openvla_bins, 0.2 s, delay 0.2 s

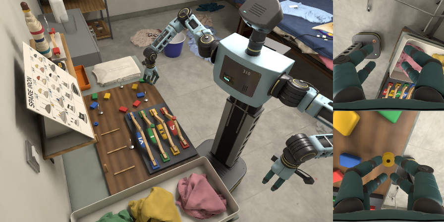R -105 -199 1520, -2 66 75, 76 -47 44, 18, tips 19 -17 131, 19 17 131, -19 11 129, -19 -10 128. L 412 259 847, -2 66 75, -74 50 -45, 54, tips 18 35 131, 19 -35 131, -19 -34 131, -19 35 131. Base. Camera 1091, 2 -66 -75

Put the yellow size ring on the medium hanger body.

136 153 96 128 128 128 8 128 128 128 128 128 128 128 128 128 128 128 128 128 128 128 128 128 128 124 128 128 128 128 128 128 128 128 128 128 128 128 128 128 128
